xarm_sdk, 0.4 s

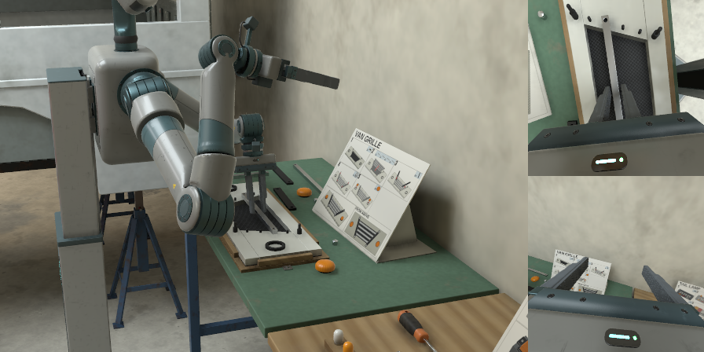R 435 -464 513, 95 15 -29, 17 -98 5, 128. L 418 -39 37, 0 -27 -96, -100 0 0, 25. Base. Camera -173 -1973 816, 29 90 -32, 95 -30 -1
right.set_servo_cartesian([435.4, -464.2, 513.5, 170.2, -72.7, 19.1])
right.set_gripper_position(850)
left.set_servo_cartesian([418.4, -39.0, 36.9, -180.0, -15.8, -90.2])
left.set_gripper_position(166)
base.move(0.0, 0.0, 0.0)

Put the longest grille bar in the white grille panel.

right.set_servo_cartesian([435.5, -464.3, 513.5, 170.3, -72.8, 19.0])
left.set_servo_cartesian([426.4, -30.6, 60.3, -180.0, -15.8, -90.2])
base.move(0.0, -0.1, 0.0)
